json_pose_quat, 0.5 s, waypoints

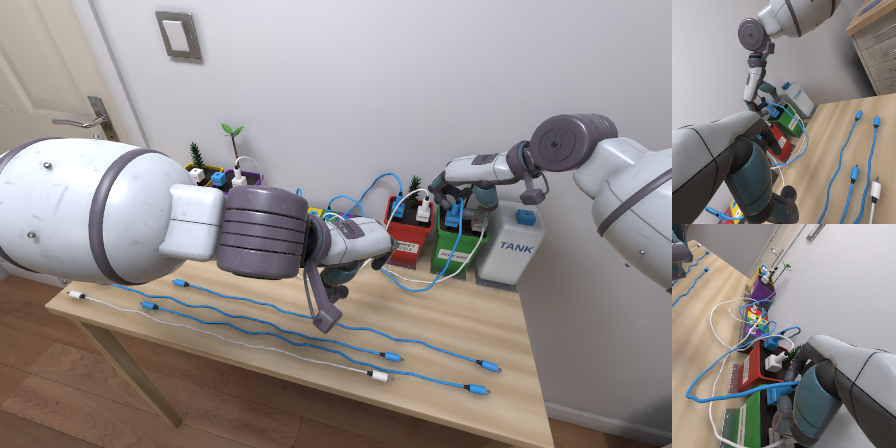R 914 -150 169, 20 -2 -98, 47 88 8, 9, tips 24 37 133, 26 79 135, 9 54 93. L 676 12 170, 24 0 -97, -78 59 -20, 35, tips 23 -20 140, 23 -96 141, 9 -54 92. Base. Camera 334 -27 578, 74 18 -65, 25 -97 2
{"right": {"position": [0.914, -0.150, 0.169], "rotation": [0.101, 0.244, 0.964, 0.014], "gripper": 0.009, "thumb": [0.024, 0.037, 0.133], "index": [0.026, 0.079, 0.135], "middle": [0.009, 0.054, 0.093]}, "left": {"position": [0.676, 0.012, 0.170], "rotation": [0.109, -0.450, 0.885, -0.055], "gripper": 0.035, "thumb": [0.023, -0.020, 0.140], "index": [0.023, -0.096, 0.141], "middle": [0.009, -0.054, 0.092]}, "base": [0.000, 0.000, 0.000]}

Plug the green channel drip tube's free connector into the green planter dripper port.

{"right": {"position": [0.912, -0.149, 0.196]}, "left": {"middle": [0.009, -0.054, 0.093]}}
